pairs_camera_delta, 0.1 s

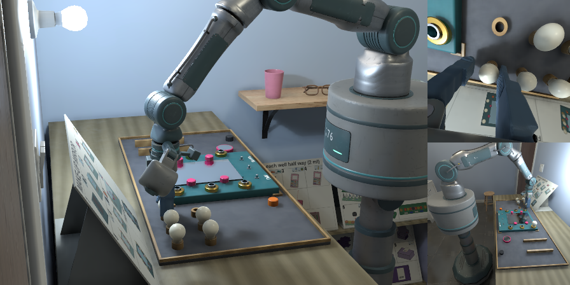R -112 160 1404, -1 94 34, 20 33 -92, 46. Base. Camera 663, 1 -94 -34

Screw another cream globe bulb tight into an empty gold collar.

position x=+0 y=+0 z=+0 grip=-17 | base forward=+0 left=+0 turn_left=+0.0
